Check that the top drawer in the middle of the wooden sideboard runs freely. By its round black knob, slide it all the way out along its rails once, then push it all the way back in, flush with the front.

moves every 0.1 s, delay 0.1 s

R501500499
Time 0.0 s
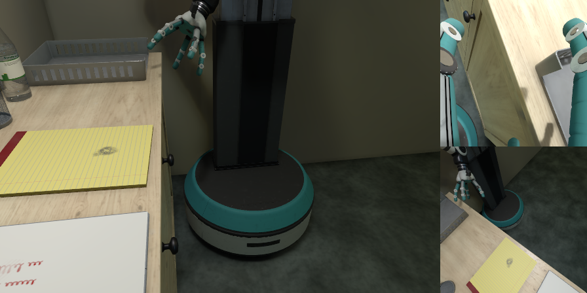C534 R466577492455566440439526575158t500410647i585472647m553573647r447573647l415472647e452444535

R503499494501499501500t500504500i496501500m498497500r502497500l504501500
R507498485504496502500t500504501i494502502m497495502r503495502l506502502
R511498476506493502500t500513504i482506505m489484505r511484505l518506505
R513498469508492503500t500501499i499500499m499499499r501499499l501500499
R514498466509491504500t500502499i499500498m499499498r501499498l501500498
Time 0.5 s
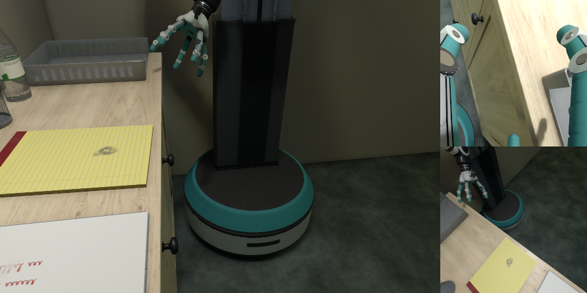C534 R469577484458569441433520572144t500418649i575475650m547564650r453564650l425475650e451443522

R513499465509490504500t500502498i501500497m501501497r499501497l499500497
R512501466509491504500t500508499i495502498m499499498r501499498l505502498
R512501466509491505500t500510499i492503499m497496499r503496499l508503499
R511502466509491506500t500504500i496501500l504501500
R510503465509491507500t500503500i496501500m496495500r504495500l504501500
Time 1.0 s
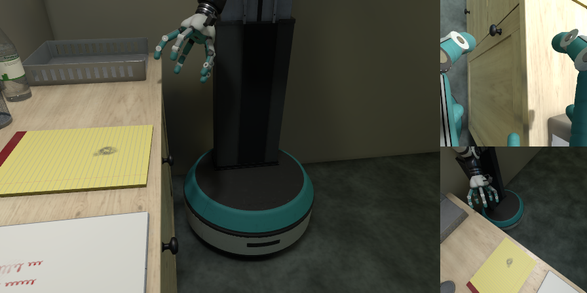C534 R476578465462575446420502560136t500426647i570477646m545562646r455562646l430477646e464438481

R510502461509491508500t500505500i495502500m495494500r505494500l505502500
R510502458510491509500t500508500i494502500l506502500
R509503454510492511500t500508500i492503500m496494500r505494500l508503500
R509502450509493512500t500507500m497495500r504495500
R510501448508494512500t500506500i493502500m495493500r505493500l507502500
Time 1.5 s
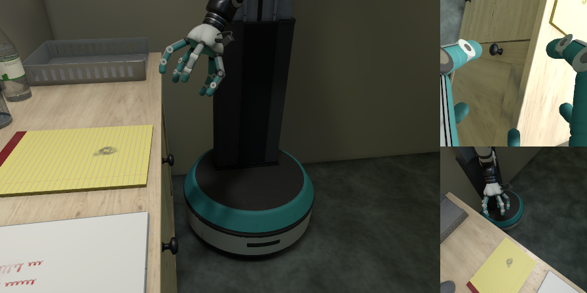C534 R481580439455577454413475543116t500435647i562480647m539554646r461554646l438480647e499432450

R510500447508495512500t500505500i492503500m494492500r505492500l508503500
R510500448508497511500t500506500i490503500m493491500r506491500l510503500
R511499448507497510500t500506500i489504500m493491500r507491500l511504500
R511499448507497510500t500506500i489504500m493490500r507490500l511503500
R510498448507498509500t500507500i490503500m494491500r506491500l510503500
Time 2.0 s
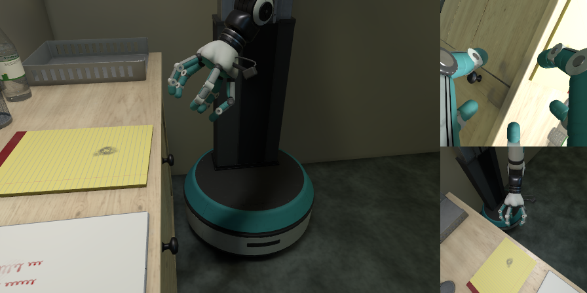C534 R486580410443572462418452532090t500444647i549484647m530542646r470542646l451484647e523433441

R510498449507498507500t500509500i495501500m497495500r503495500l505501500
R509498450508498506500t500510500i495501500m497496500r503496500l505502500
R507498452508497505500t500503499i495502499m497496499r503496499l505502499
R506497453507497505500t500510497i482506495m489485495r511485495l518506495
R505497454507497504500t500502500i499500500m500499500r501500500l501500500
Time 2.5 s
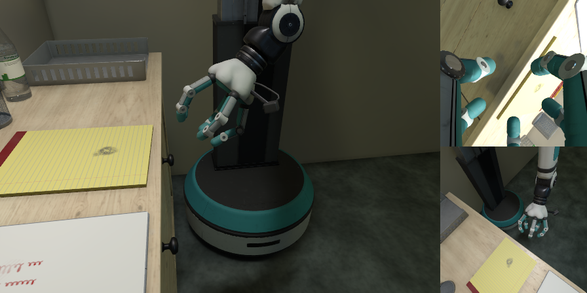C534 R490579382436570469423439520068t500455646i538488645m524532645r476532645l462488645e533440438

R505496455507497503500t500502500i498501500m499499500r501499500l502501500
R505495455507496503500t500499501i507498502m504506502r496506502l493498502
R504495456507496503500m502503501r498503501
R504495461506497502500t500501501i503499501r498502501l497499501
R504495467504497501500
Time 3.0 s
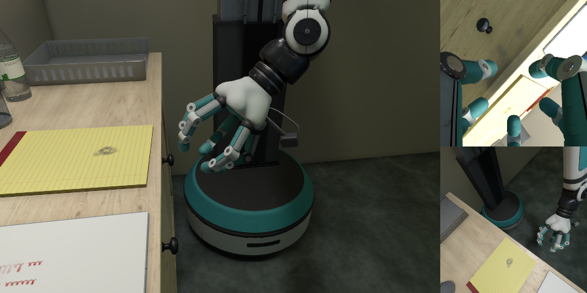C534 R493578358434571475426433507068t500458646i539487646m524534646r476534646l461487646e536452435

R504495475503497501500
R503496483
R501498492
hold
R499499501500499500500
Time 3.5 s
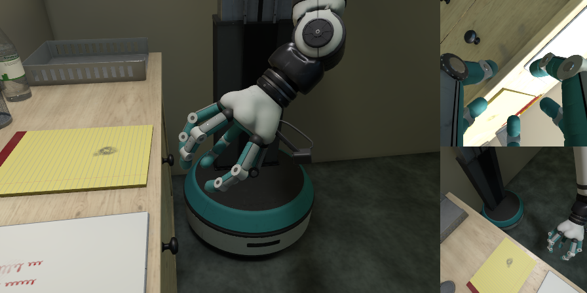C534 R494577350434571476427432504068t500458647i540487647m525534646r475534646l460487647e537457435

hold
hold
R500499501
hold
R500498502
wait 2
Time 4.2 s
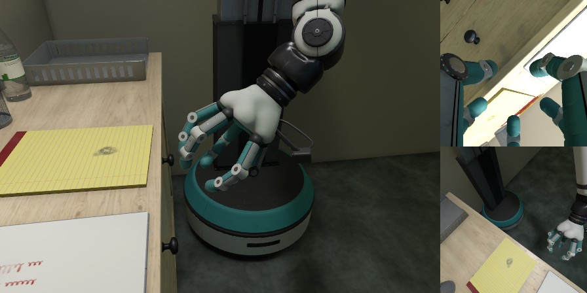C534 R494576350434571475427432503068t500458647i540487647m525534646r475534646l460487647e536457435

hold
R499500501
R499504501e500507500
R500511501e501514500
R500517501e500520500
R500520501e500523500
R499525501e500527500
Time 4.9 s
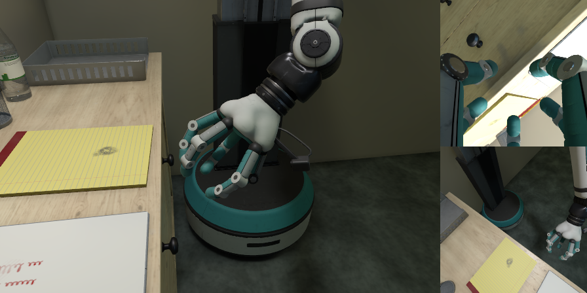C534 R494582350434571476426432503068t500458647i540487647m525534646r475534646l460487647e536464435

R499527501e500530499
R500523501e500525500
R500520501e500523500
R500520501e500523500
R499522501e500525500
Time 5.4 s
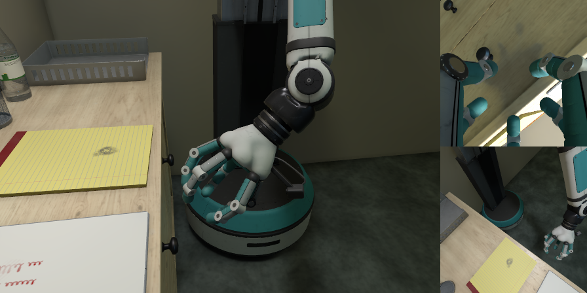C534 R494596350434571476427432503068t500458647i540487647m525534646r475534646l460487647e536478435

R499521501e500524500
R500521501e500524500
R500521501e500524500
R500521501e500524500
R500521501e500524500
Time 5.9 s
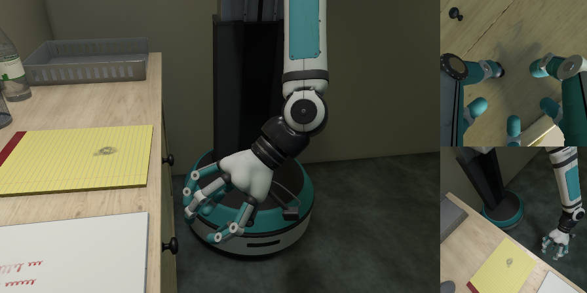C534 R494609350434571476427432503068t500458647i540487647m525534646r475534646l460487647e536490435

R500520501e500524500
R500518501e500521500
R499513500e500517500
R499508501
hold
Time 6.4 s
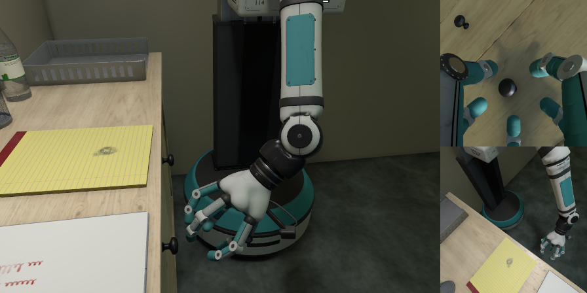C534 R494618350434571475427432503068t500458647i540487647m525534646r475534646l460487647e536499435

hold
R500500501
hold
hold
R491503505t500504500i497501500m499498500r501498500l503501500
R483507508t500506500i495501500m497496500r503495500l506502500
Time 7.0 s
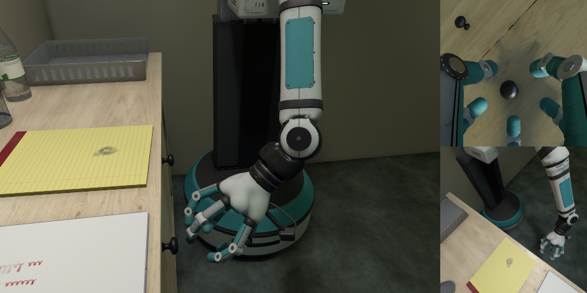C534 R494619350434571475427432503068t500458647i540487647m525534646r475534646l460487647e536499435

R477510509m495493500r505493500l505501500
R476512508t500506500i495501500m498497500r503497500l505501500
R479513505t500505500i495502500m497497500r503497500l505501500
R483511502i495502500m498497500r502497500l504502500
R488509500t500506498i492503498m495493498r505493498l508503498
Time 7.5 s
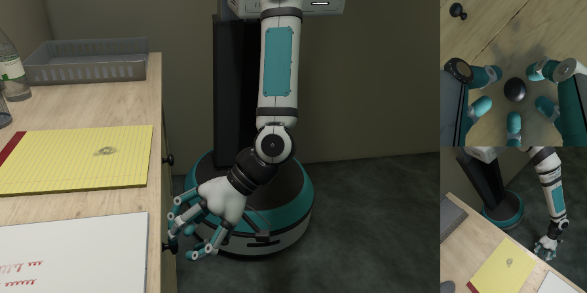C534 R482625354434571476426432503052t500467647i533489647m521528646r480528646l467489647e529503435

R492507500t500502500i499500500m500500501r500499500l501501500
R495504499t500504500i498501500m499499500r501498500l503501500
R497503500i497501501m499498501r502498501l503501501
Rm498498501r502498501
Ri499500499m500500501r501500500l501500499
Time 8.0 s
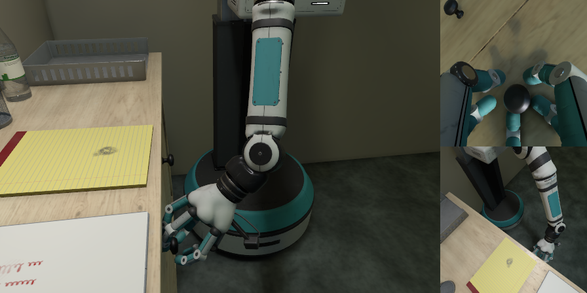C534 R479628353434571476427432503041t500472647i528491647m518523646r483523646l472491647e528507435

Rt500509497i490503495m494493496r506493496l510503495
Rt500517492i479507488m487483489r513483489l522507488
R499499500t500525485i468510479m480474479r519473479l532510479
Rt500521486i468511477m481474478r519474478l530510478
Rt500514491l530511478
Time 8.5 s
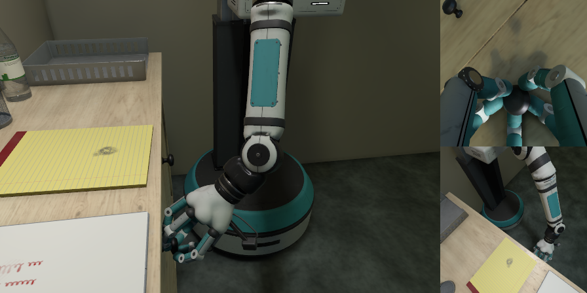C534 R478629353434571475426432503020t500486641i521492643m512517643r489516643l480493643e528507435

Rr516476480
Rt500513492
hold
Rl530511477
R502498502
R507498502
R513498503
R524498505t500512492i469511477m482475478r515475478
R536498507
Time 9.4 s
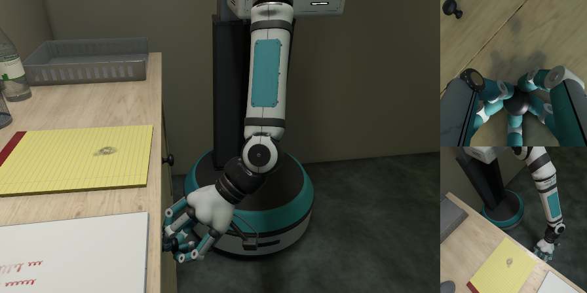C534 R480629353434571475427432503020t500487641i521493643m512517643r490517643l481494643e529506435

R548498509t500514491i470510479m483475479r516476479l529509479
R555498510
R556498510
R556498510
R556498510
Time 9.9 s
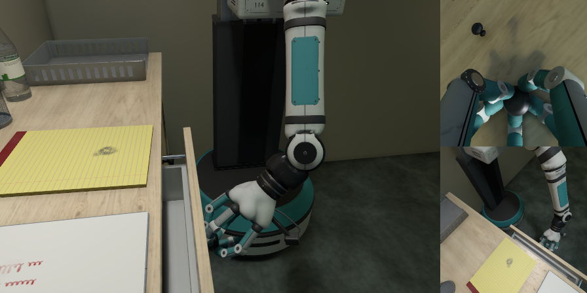C534 R504629357434571475427432503020t500487641i521493644m512517643r490517643l481494643e544503435

R557498510
R557498510
R557498510
R557498510
R557498510
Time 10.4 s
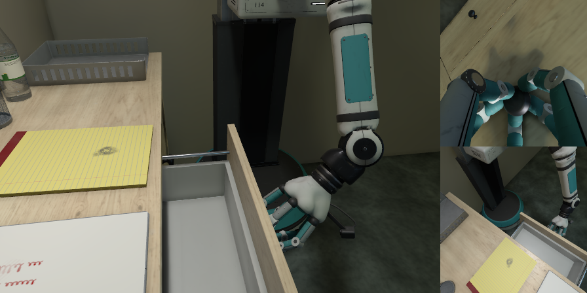C534 R532629361434571475427432503020t500487641i521493644m512517643r490517643l481494643e560504438

R555498510
R551498509t500513490i470510477m483475478r516475478
R543498508
R535498507
R527498506
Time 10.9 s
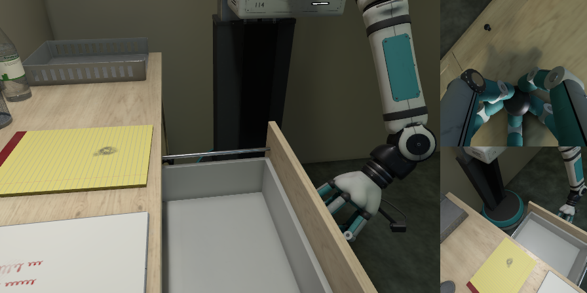C534 R554629364433570475427432503020t500487641i521493644m512517643r490517643l481494643e571507441

R522498505
R518498504
R515498504
R510498503
hold
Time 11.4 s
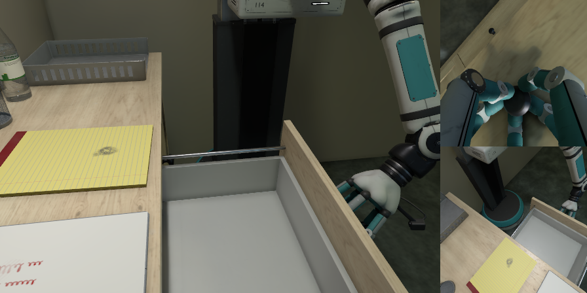C534 R562629365433570476427432503020t500487640i521494643m512518643r490517643l481495643e575509443

hold
R503498502
R496498501
R485498499
R472498497
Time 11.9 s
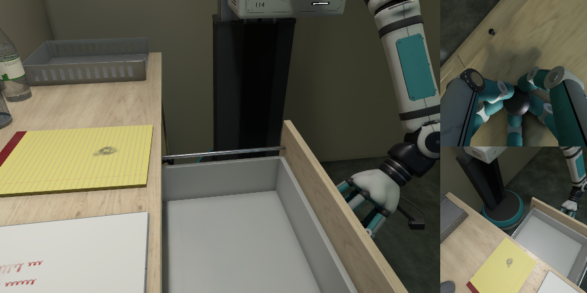C534 R562629365434571475426432502019t500486640i520492643m512516643r490515643l481493643e575507443

R453499494i470512478m484478481r516478481l529512479
R440499492i470512478m483477480r516478480l529511479
R436499491
R439499492
R442499492
